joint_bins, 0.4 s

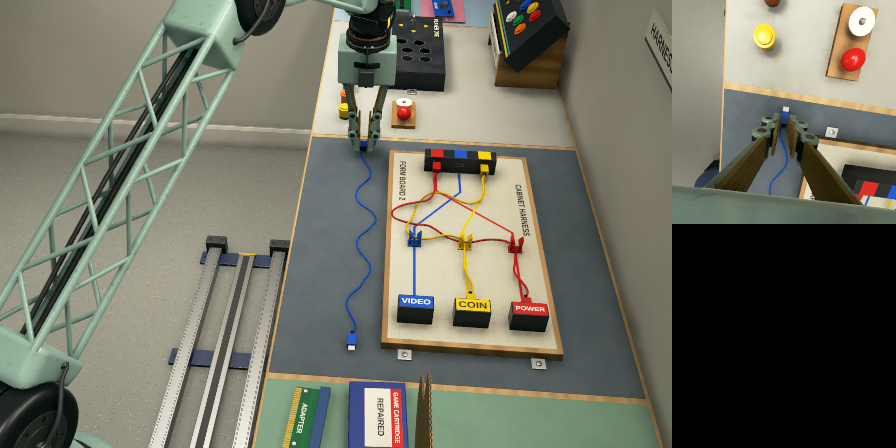R joints 24 54 64 0 62 -25, 929 -407 27, 0 0 -100, 2 -100 0, 15. Torso joints 17. Base. Camera -483 -445 978, 76 5 -65, 8 -100 1

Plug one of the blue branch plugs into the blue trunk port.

128 125 128 128 131 128 0 128 128 128 128
